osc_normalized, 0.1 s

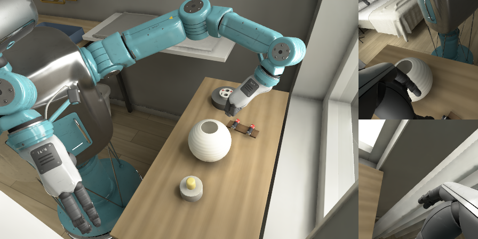R 506 49 235, 0 0 -100, 100 0 0, 96, tips 15 -12 123, 21 106 124, 4 106 125. L 424 520 135, -30 21 -93, 0 98 22, 27, tips 15 -18 124, 15 -76 125, 6 -43 74. Base. Camera 798 122 640, -62 32 -71, 53 84 -9

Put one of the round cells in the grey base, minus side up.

[0.000, 0.000, 0.000, 0.000, 0.000, 0.000, -1.00, 0.000, 0.000, 0.000, 0.000, 0.000, 0.000, 0.000, 0.000, 0.000, 0.018, 0.023, -0.028, 0.008, 0.028, -0.112, 0.43, 0.000, 0.000, 0.000, 0.000, 0.000, 0.000, 0.000, 0.000, 0.000, 0.000, 0.000, 0.000]
